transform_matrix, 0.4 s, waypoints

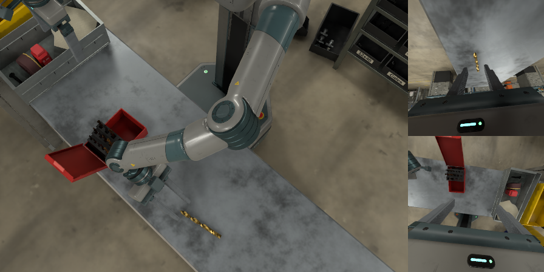R 594 -100 388, 0 0 -100, 0 -100 0, 128. L 662 374 67, -11 69 -72, -98 -17 -1, 50. Camera 789 582 1238, -28 -25 -93, -68 73 1
right matrix: 1.000 0.000 -0.003 0.594 0.000 -1.000 -0.001 -0.100 -0.003 0.001 -1.000 0.388; gripper: 0.128
left matrix: 0.130 -0.985 -0.114 0.662 -0.704 -0.173 0.689 0.374 -0.699 -0.010 -0.716 0.067; gripper: 0.050

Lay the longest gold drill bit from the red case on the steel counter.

right matrix: 1.000 0.000 -0.001 0.594 0.000 -1.000 -0.001 -0.100 -0.001 0.001 -1.000 0.389
left matrix: 0.131 -0.984 -0.120 0.663 -0.701 -0.177 0.690 0.367 -0.701 -0.006 -0.713 0.119
